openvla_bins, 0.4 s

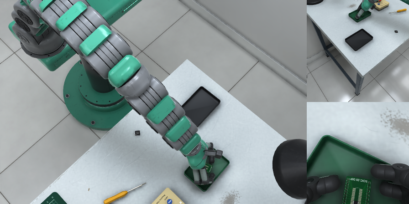R 186 219 1106, 48 57 66, -27 82 -51, 38, tips 0 -28 129, 12 22 130, -12 31 131. L 147 -373 1057, 5 96 27, -100 6 -1, 126, tips 0 75 145, 12 -74 147, -12 -74 147. Camera 1963, -1 -40 -92

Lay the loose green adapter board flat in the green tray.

126 121 113 128 129 129 75 128 128 128 128 128 128 128 126 128 128 128 128 128 128 128 255 128 128 128 128 128 128 128 128 128
